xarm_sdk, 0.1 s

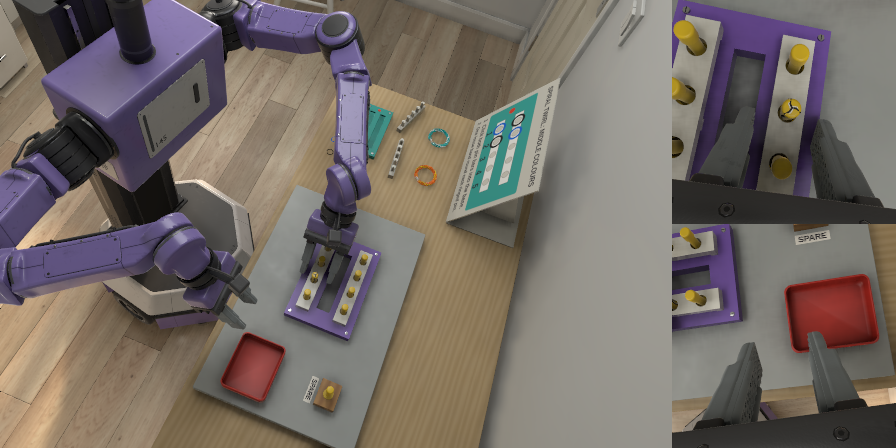R 515 -274 140, 49 12 -86, 24 -97 1, 40. L 567 -92 54, 12 -53 -84, -98 -21 0, 48. Base. Camera 745 -526 1057, -18 47 -86, 83 54 12
right.set_servo_cartesian([515.2, -273.9, 140.0, 179.6, -30.4, 14.2])
right.set_gripper_position(362)
left.set_servo_cartesian([566.7, -92.0, 53.7, -179.9, -33.1, -77.7])
left.set_gripper_position(434)
base.move(0.0, 0.0, 0.0)

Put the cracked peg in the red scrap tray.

right.set_servo_cartesian([515.2, -273.9, 139.9, 179.6, -30.4, 14.2])
left.set_servo_cartesian([566.9, -92.1, 53.5, -179.9, -33.0, -77.7])
left.set_gripper_position(136)
base.move(0.2, 0.0, 0.0)
